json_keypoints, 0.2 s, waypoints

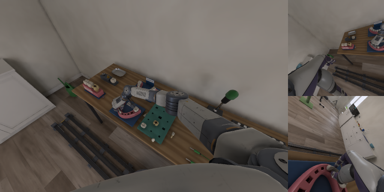R 590 93 67, 16 5 -99, -21 98 1, 1, tips 16 36 124, 16 59 125, 7 45 62, -10 43 56, -22 42 51. L 372 457 498, 0 0 -100, -100 0 0, 96, tips 15 12 123, 21 -106 124, 4 -106 125, -13 -107 122, -28 -104 102. Base. Head -11 50. Camera 126 -15 744, 64 -12 -76, -19 -98 0
{"right": {"points": [570.4, 86.6, 185.1, 592.5, 82.2, 66.8, 587.9, 103.1, 67.1], "thumb": [16.0, 35.6, 124.2], "index": [16.3, 59.0, 125.1], "middle": [6.8, 44.9, 62.5], "ring": [-10.2, 42.7, 56.2], "little": [-22.0, 41.9, 51.1]}, "left": {"points": [371.8, 456.9, 618.1, 313.8, 456.9, 498.1, 429.8, 456.8, 498.1], "thumb": [15.0, 12.0, 123.1], "index": [21.1, -105.7, 124.2], "middle": [4.0, -106.2, 125.3], "ring": [-12.6, -106.9, 121.5], "little": [-28.2, -104.4, 102.2]}, "base": [0.0, 0.0, 0.000], "head": [-0.193, 0.867]}

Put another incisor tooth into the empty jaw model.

{"right": {"points": [570.6, 86.5, 185.2, 592.6, 82.5, 66.8, 588.2, 102.6, 67.1], "thumb": [15.5, 34.5, 124.2], "index": [16.3, 59.6, 125.1], "middle": [6.7, 44.3, 62.7], "ring": [-10.3, 43.0, 56.1], "little": [-21.6, 42.0, 51.1]}, "left": {"points": [372.1, 457.0, 617.9, 314.0, 457.0, 497.9, 430.0, 456.9, 497.8]}, "base": [-0.1, 0.0, 0.001], "head": [-0.192, 0.866]}
